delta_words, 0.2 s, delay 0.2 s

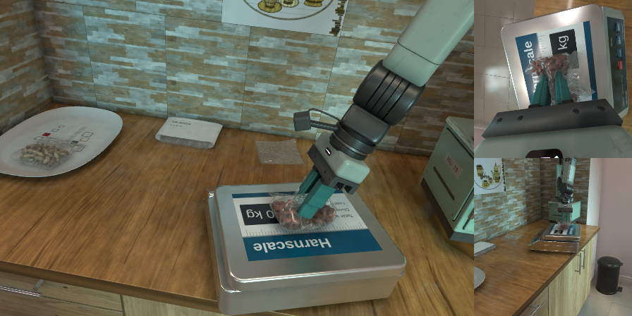R 147 369 440, -37 93 -7, -17 0 99, 15. Camera 1344, 5 54 84, 100 -9 0

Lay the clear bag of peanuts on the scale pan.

R right 1 down 4 away 1 tipaway 0 close 8
